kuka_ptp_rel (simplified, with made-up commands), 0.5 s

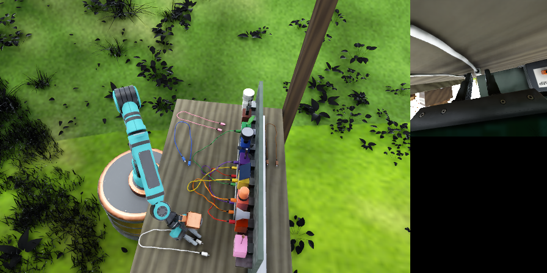R joints 55 -3 127 82 34 -105, 528 -454 840, 81 -21 -54, 25 97 0, 28. Base. Camera 662 -924 2198, -14 62 -77, 97 23 2

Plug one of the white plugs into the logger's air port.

PTP_REL {A1 -0.05, A2 0.15, A3 0.11, A4 0.30, A5 -0.06, A6 -0.33}
GRIP(0.0)
